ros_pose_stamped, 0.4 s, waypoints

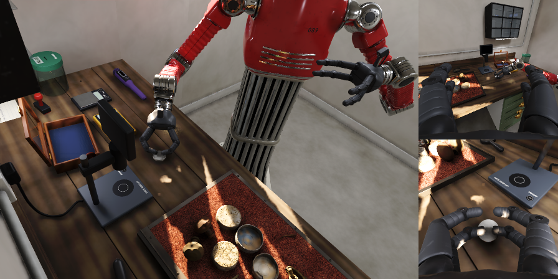R 517 -421 15, 81 6 -58, 7 -100 1, 16, tips 18 -16 131, 18 16 130, -18 14 128, -18 -13 128. L 421 50 315, 34 -94 -7, -94 -34 -2, 126, tips 18 74 147, 18 -74 147, -18 -74 147, -18 74 147. Camera 1103 -319 706, -71 6 -71, -5 99 13
right_pose: {position: {x: 0.5171, y: -0.4210, z: 0.0150}, orientation: {x: -0.889, y: -0.034, z: -0.456, w: 0.015}}
right_gripper: {position: 0.0162}
right_thumb: {thumb_x: 0.0184, thumb_y: -0.0162, thumb_z: 0.1310}
right_index: {index_x: 0.0184, index_y: 0.0161, index_z: 0.1304}
right_middle: {middle_x: -0.0184, middle_y: 0.0135, middle_z: 0.1282}
right_ring: {ring_x: -0.0184, ring_y: -0.0134, ring_z: 0.1281}
left_pose: {position: {x: 0.4212, y: 0.0502, z: 0.3147}, orientation: {x: 0.594, y: -0.426, z: 0.564, w: 0.384}}
left_gripper: {position: 0.1261}
left_thumb: {thumb_x: 0.0184, thumb_y: 0.0740, thumb_z: 0.1466}
left_index: {index_x: 0.0184, index_y: -0.0741, index_z: 0.1465}
left_middle: {middle_x: -0.0184, middle_y: -0.0741, middle_z: 0.1465}
left_ring: {ring_x: -0.0184, ring_y: 0.0741, ring_z: 0.1465}

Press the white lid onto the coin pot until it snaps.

right_pose: {position: {x: 0.5158, y: -0.4212, z: 0.0151}, orientation: {x: -0.892, y: -0.033, z: -0.451, w: 0.017}}
right_gripper: {position: 0.0300}
right_thumb: {thumb_x: 0.0184, thumb_y: -0.0243, thumb_z: 0.1310}
right_index: {index_x: 0.0184, index_y: 0.0242, index_z: 0.1304}
right_middle: {middle_x: -0.0184, middle_y: 0.0335, middle_z: 0.1339}
right_ring: {ring_x: -0.0184, ring_y: -0.0334, ring_z: 0.1338}
left_pose: {position: {x: 0.4226, y: 0.0489, z: 0.3146}, orientation: {x: 0.594, y: -0.426, z: 0.563, w: 0.384}}
